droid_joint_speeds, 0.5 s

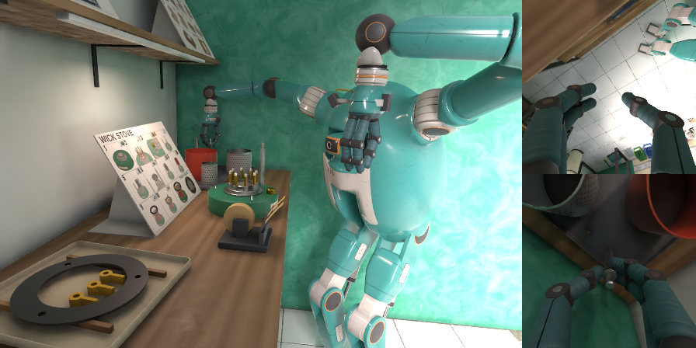R joints 128 124 -126 65 107 -82 -45, 262 -748 134, 1 2 -100, 99 13 2, 9, tips 0 -15 146, 12 10 147, -12 12 147. L joints 127 93 -88 119 -66 92 -112, 402 287 257, 1 0 -100, -96 -27 -1, 35, tips 0 27 145, 12 -25 146, -12 -25 147. Torso joints 434. Base. Camera 919 722 386, -53 -81 -24, -84 54 4

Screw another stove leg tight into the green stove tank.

[-0.02, 0.03, 0.16, 0.02, -0.07, -0.12, 0.01, 1.00, 0.000, 0.007, -0.003, 0.000, -0.003, -0.001, 0.000, -0.006, -0.003, 0.00, 0.00, 0.00, 0.00, 0.00, 0.00, 0.00, 0.72, 0.000, 0.000, 0.000, 0.000, 0.000, 0.000, 0.000, 0.000, 0.000, 0.000, 0.000, 0.000, 0.000]
